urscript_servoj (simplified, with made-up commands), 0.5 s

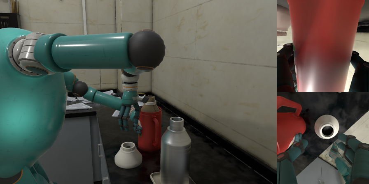R joints 79 78 -75 131 84 -77 -134, 352 -237 162, 0 0 -100, -90 -43 0, 71, tips 0 -45 146, 12 43 147, -12 44 147. L joints 62 10 -55 47 -42 48 -13, 487 -194 97, -6 -98 -17, 100 -6 0, 103, tips 0 60 146, 12 -60 147, -12 -59 147. Torso joints 464. Base. Camera -47 -880 471, 55 81 -22, 83 -56 0
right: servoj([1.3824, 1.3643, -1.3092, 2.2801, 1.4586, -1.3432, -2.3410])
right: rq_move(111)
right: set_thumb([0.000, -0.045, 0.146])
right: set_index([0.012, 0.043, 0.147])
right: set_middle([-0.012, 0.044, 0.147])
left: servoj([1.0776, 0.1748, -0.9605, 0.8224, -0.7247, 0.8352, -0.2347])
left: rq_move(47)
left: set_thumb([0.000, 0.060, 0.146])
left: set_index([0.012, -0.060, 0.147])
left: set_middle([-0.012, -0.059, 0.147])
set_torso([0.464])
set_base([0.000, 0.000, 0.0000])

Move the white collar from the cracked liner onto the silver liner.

right: servoj([1.6244, 1.3297, -1.2091, 2.1105, 1.7366, -1.5395, -2.3146])
right: rq_move(110)
right: set_index([0.012, 0.044, 0.147])
right: set_middle([-0.012, 0.043, 0.147])
left: servoj([1.0790, 0.1773, -0.9608, 0.8271, -0.7258, 0.8331, -0.2332])
left: rq_move(77)
left: set_thumb([0.000, 0.025, 0.145])
left: set_index([0.012, -0.029, 0.147])
left: set_middle([-0.012, -0.030, 0.147])
set_base([0.000, 0.000, -0.0003])
